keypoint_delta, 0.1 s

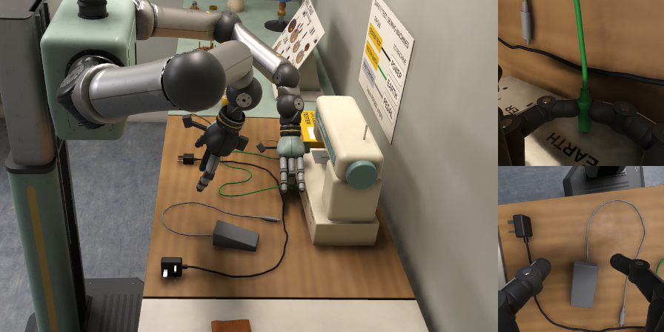R -62 755 1122, -36 93 2, -1 -2 100, 59, tips 0 -39 145, 23 102 129, 0 37 146, -23 102 129. L 172 921 1319, 5 81 -59, 5 59 81, 5, tips 0 15 127, 23 -81 144, 0 -7 129, -23 -87 141. Base. Camera 953, 3 54 84, 100 -6 0

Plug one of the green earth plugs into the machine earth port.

R500500500501500496501500504t500500500i500499500m500500500r500499500 L512498503500496497500502505t500478484i500500500m500534468r500498499 B500500500
